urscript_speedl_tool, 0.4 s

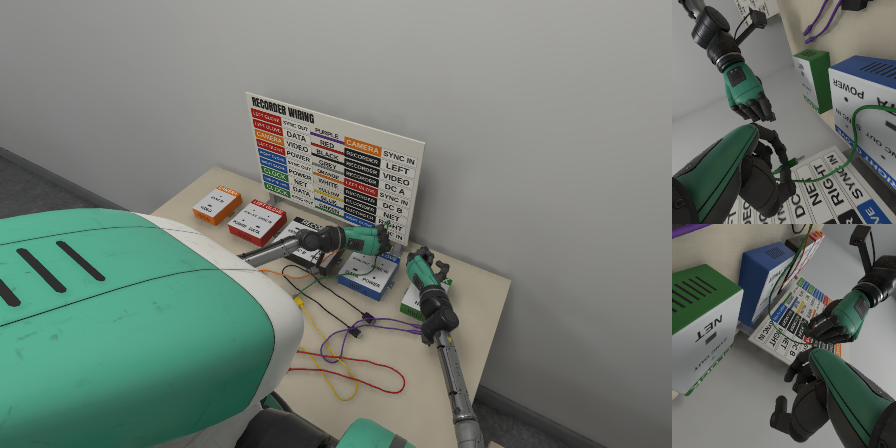R 245 761 646, 60 10 79, -79 0 61, 11, tips 18 29 106, 18 66 108, 6 44 74, -10 40 66, -21 39 60. L 116 754 723, 56 28 78, -81 -1 59, 0, tips 19 -35 106, 21 -54 108, 6 -45 62, -10 -43 56, -22 -42 51. Base. Camera 917, -1 70 71, 100 1 0

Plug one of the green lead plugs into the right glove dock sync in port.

speedl(in_tool([0.020, -0.014, 0.004, 0.00, -0.03, 0.00]), a=5) # right
rq_move(226) # right
set_thumb([0.000, 0.000, 0.000]) # right
set_index([0.000, 0.000, 0.000]) # right
set_middle([0.000, 0.000, 0.000]) # right
set_ring([0.000, 0.000, 0.000]) # right
set_little([0.000, 0.000, 0.000]) # right
speedl(in_tool([0.020, -0.021, 0.030, -0.16, 0.00, -0.05]), a=5) # left
rq_move(254) # left
set_thumb([0.000, 0.000, 0.000]) # left
set_index([0.000, 0.000, 0.000]) # left
set_middle([0.000, 0.000, 0.000]) # left
set_ring([0.000, 0.000, 0.000]) # left
set_little([0.000, 0.000, 0.000]) # left
set_base([0.000, 0.000, 0.000])
